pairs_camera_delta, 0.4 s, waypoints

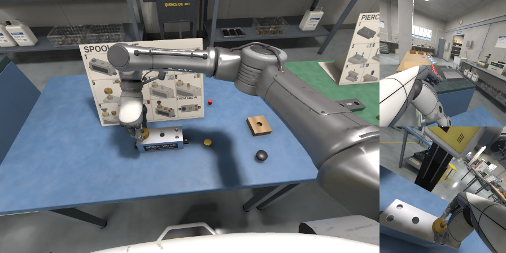R -160 21 590, 0 59 81, -9 81 -58, 21, tips 14 23 134, 16 72 135, 7 47 75, -11 44 67. L -545 -43 336, -14 -21 97, 98 8 16, 104, tips 9 10 133, 25 -112 135, 6 -113 135, -11 -113 131. Base. Head -6 54. Camera 579, 0 -59 -81

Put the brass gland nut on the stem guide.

R: position x=-1 y=-1 z=+1 rotation rx=+0.4 ry=+25.5 rz=+35.7 grip=-15 thumb thumb_x=+2 thumb_y=+22 thumb_z=-6 index index_x=+3 index_y=-21 index_z=-6 middle middle_x=+0 middle_y=+0 middle_z=-5 ring ring_x=+0 ring_y=+1 ring_z=-4 | L: position x=+1 y=+0 z=+0 rotation rx=+0.0 ry=-0.1 rz=+0.1 | base forward=+1 left=+1 turn_left=+0.0 | head pan=+0.2 tilt=+0.0
